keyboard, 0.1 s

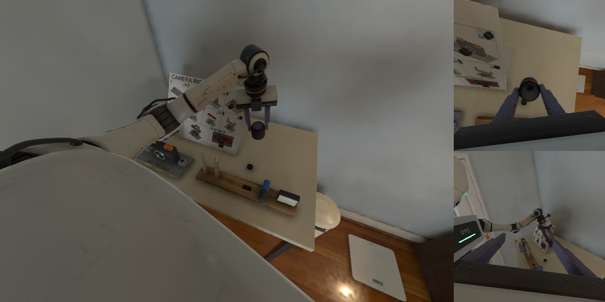R 355 166 106, -77 7 64, 62 34 71, 128. L 125 388 483, 20 97 14, 97 -19 -13, 55. Base. Head 38 48. Camera 1361, 0 74 67, 100 0 0

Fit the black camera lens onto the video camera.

L> a4 r11 s7 i2 e3 l2 x10
